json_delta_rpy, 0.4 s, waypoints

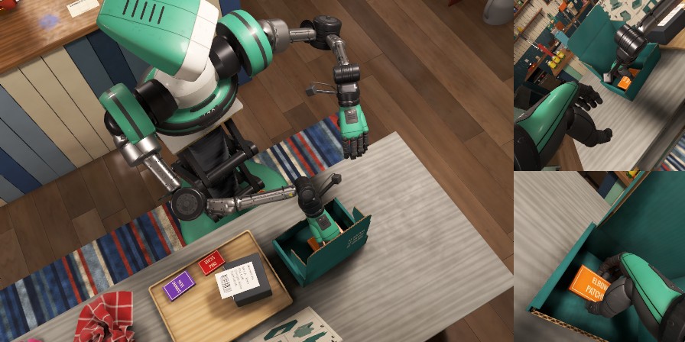R 569 85 882, 0 0 -100, 100 -6 0, 51, tips 16 11 125, 21 77 125, 4 78 125, -13 78 121, -27 74 109. L 431 263 1065, 10 -4 -99, -85 51 -11, 52, tips 15 -13 124, 21 -80 125, 4 -80 125, -12 -81 122, -28 -83 109. Base. Camera 926 -293 2395, -40 20 -89, 60 79 -9

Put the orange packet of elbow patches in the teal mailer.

{"right": {"position": {"x": 0.2, "y": -0.6, "z": -0.2}, "rotation": {"roll": 0.0, "pitch": 0.0, "yaw": -0.1}, "grip": 0.57, "thumb": {"thumb_x": 0.0, "thumb_y": -1.2, "thumb_z": 0.0}, "index": {"index_x": 0.0, "index_y": 2.4, "index_z": 0.2}, "middle": {"middle_x": -0.1, "middle_y": 2.3, "middle_z": 0.2}, "ring": {"ring_x": 0.0, "ring_y": 2.0, "ring_z": 0.0}, "little": {"little_x": 0.0, "little_y": 2.0, "little_z": 0.0}}, "left": {"position": {"x": -0.2, "y": 0.0, "z": 0.0}, "rotation": {"roll": 0.0, "pitch": 0.1, "yaw": 0.0}, "thumb": {"thumb_x": 0.2, "thumb_y": -0.2, "thumb_z": 0.0}, "index": {"index_x": -0.1, "index_y": -0.1, "index_z": 0.2}, "middle": {"middle_x": 0.0, "middle_y": 0.2, "middle_z": -0.1}, "little": {"little_x": 0.0, "little_y": -0.4, "little_z": 0.7}}, "base": {"forward": 0.0, "left": -0.1, "turn_left": 0.0}}
